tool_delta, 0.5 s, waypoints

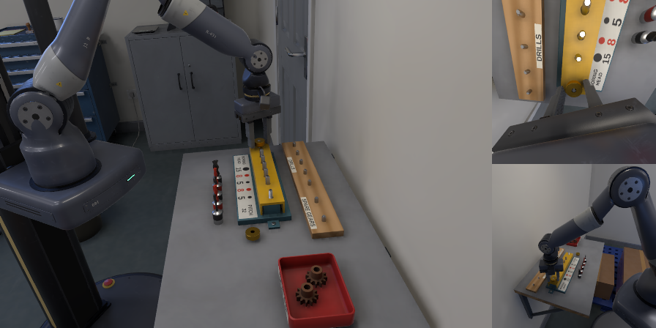R 7 437 875, 0 100 0, -88 -1 -47, 37. Base. Camera 502, -3 50 87, 100 7 0

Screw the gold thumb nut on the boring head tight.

R501500500500500392500 B500500500
